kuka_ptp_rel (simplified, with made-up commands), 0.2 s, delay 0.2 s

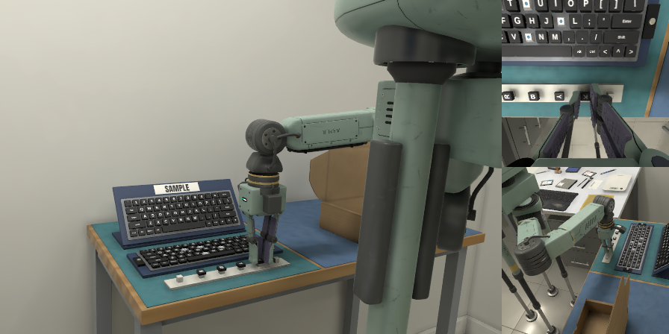R joints 44 106 -84 135 -75 83 77, 528 142 22, 0 0 -100, 24 -97 0, 15. Torso joints 616. Camera -260 420 352, 94 -30 -17, -29 -95 5

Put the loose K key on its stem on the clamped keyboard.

PTP_REL {A1 0.16, A2 0.33, A3 1.09, A4 -0.24, A5 1.01, A6 0.58, A7 -0.74}
GRIP(9.1)
